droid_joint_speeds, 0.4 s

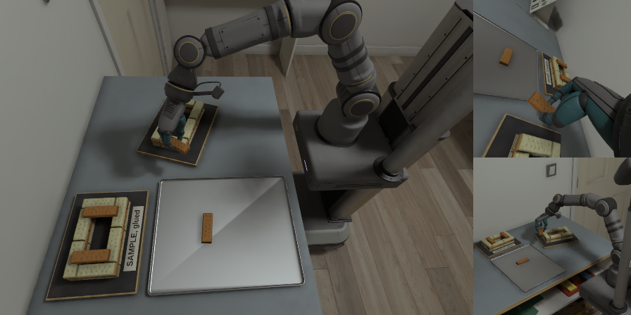R joints 5 28 14 80 29 50 -64, 568 135 111, 1 2 -100, 58 82 2, 11, tips 13 23 104, 13 54 105, 6 37 53. Torso joints 469. Base. Camera 472 525 631, -9 -54 -83, -100 7 6

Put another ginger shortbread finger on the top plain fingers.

[0.24, 0.47, 0.03, -0.62, -0.04, 0.61, -0.59, 1.00, 0.000, 0.000, 0.000, 0.000, 0.000, 0.000, 0.000, 0.000, 0.000, 0.000, 0.000, 0.000, 0.000]
